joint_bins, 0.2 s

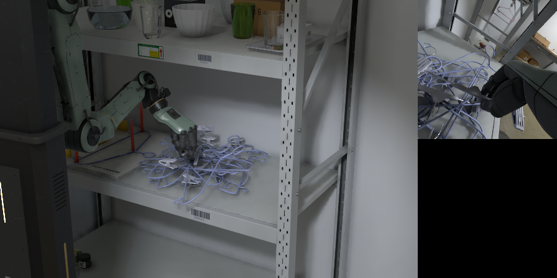R joints 1 3 104 -42 -104 88, 491 -147 114, 8 -7 -99, -16 -99 6, 2, tips 18 44 148, 31 65 150, 8 66 150, -14 52 67. Torso joints 715. Base. Camera -1274 -1101 901, 84 41 -35, 44 -90 -1

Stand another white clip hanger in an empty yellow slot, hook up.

116 124 132 113 130 131 0 128 128 128 128 128 128 128 128 128 128 128 128 128 128 128 128
